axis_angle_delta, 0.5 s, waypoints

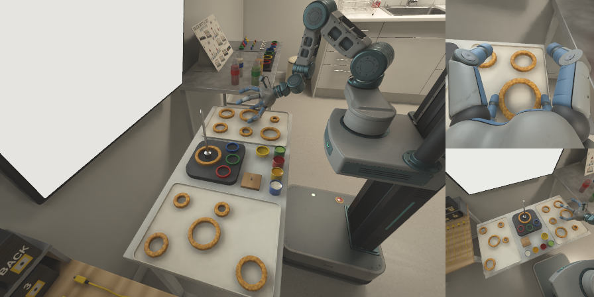R 537 -201 77, 88 9 -47, -26 -74 -62, 145, tips 0 -78 158, 78 0 159, 0 86 157, -86 0 157. Base. Camera 351 716 632, 25 -69 -67, -96 -29 -6

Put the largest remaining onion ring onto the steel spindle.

position: 3.7 12.7 14.2; rotation: 0.01 -0.02 1.00 17.4; gripper: 13.0; thumb: 0.0 -0.1 0.1; index: 0.0 0.0 0.0; middle: 0.0 -0.6 0.1; ring: 0.6 0.0 0.1
base: 0.0 0.0 0.0
